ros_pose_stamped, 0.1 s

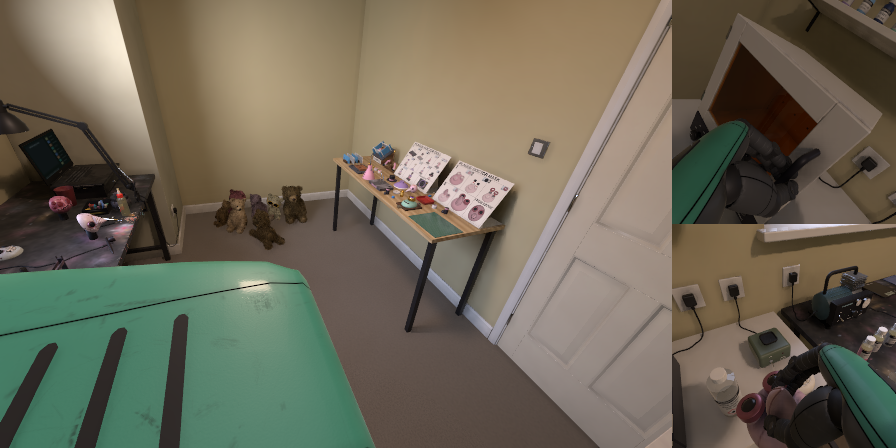R 468 -388 201, 52 25 -82, 42 -91 -1, 25, tips 17 26 124, 25 63 125, 6 68 125, -10 43 56, -22 42 51. L 587 -221 174, 65 -68 -34, -72 -70 1, 2, tips 15 -38 124, 22 -53 126, 4 -58 126, -13 -59 122, -28 -52 109. Base. Camera -72 113 782, -59 -64 -50, -76 65 6
right_pose: {position: {x: 0.4683, y: -0.3878, z: 0.2007}, orientation: {x: -0.932, y: -0.203, z: -0.292, w: 0.071}}
right_gripper: {position: 0.0248}
right_thumb: {thumb_x: 0.0171, thumb_y: 0.0257, thumb_z: 0.1244}
right_index: {index_x: 0.0248, index_y: 0.0632, index_z: 0.1249}
right_middle: {middle_x: 0.0064, middle_y: 0.0678, middle_z: 0.1251}
right_ring: {ring_x: -0.0100, ring_y: 0.0431, ring_z: 0.0560}
right_little: {little_x: -0.0216, little_y: 0.0419, little_z: 0.0512}
left_pose: {position: {x: 0.5875, y: -0.2214, z: 0.1738}, orientation: {x: 0.756, y: -0.316, z: 0.527, w: 0.226}}
left_gripper: {position: 0.0024}
left_thumb: {thumb_x: 0.0154, thumb_y: -0.0382, thumb_z: 0.1242}
left_index: {index_x: 0.0215, index_y: -0.0531, index_z: 0.1261}
left_middle: {middle_x: 0.0041, middle_y: -0.0582, middle_z: 0.1257}
left_ring: {ring_x: -0.0126, ring_y: -0.0586, ring_z: 0.1221}
left_little: {little_x: -0.0278, little_y: -0.0522, little_z: 0.1094}
base: {forward: 0.0000, left: 0.0000, turn_left: 0.000}

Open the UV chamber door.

right_pose: {position: {x: 0.4726, y: -0.3667, z: 0.1943}, orientation: {x: -0.928, y: -0.198, z: -0.307, w: 0.073}}
right_gripper: {position: 0.0102}
right_thumb: {thumb_x: 0.0198, thumb_y: 0.0580, thumb_z: 0.1123}
right_index: {index_x: 0.0214, index_y: 0.0471, index_z: 0.1190}
right_middle: {middle_x: 0.0056, middle_y: 0.0510, middle_z: 0.1181}
right_ring: {ring_x: -0.0101, ring_y: 0.0433, ring_z: 0.0558}
right_little: {little_x: -0.0212, little_y: 0.0410, little_z: 0.0512}
left_pose: {position: {x: 0.5546, y: -0.1984, z: 0.1740}, orientation: {x: 0.732, y: -0.367, z: 0.510, w: 0.262}}
left_gripper: {position: 0.0000}
left_thumb: {thumb_x: 0.0169, thumb_y: -0.0514, thumb_z: 0.1187}
left_index: {index_x: 0.0204, index_y: -0.0406, index_z: 0.1216}
left_middle: {middle_x: 0.0041, middle_y: -0.0536, middle_z: 0.1231}
left_ring: {ring_x: -0.0126, ring_y: -0.0564, ring_z: 0.1210}
left_little: {little_x: -0.0277, little_y: -0.0503, little_z: 0.1094}
base: {forward: 0.0001, left: 0.0000, turn_left: 0.000}
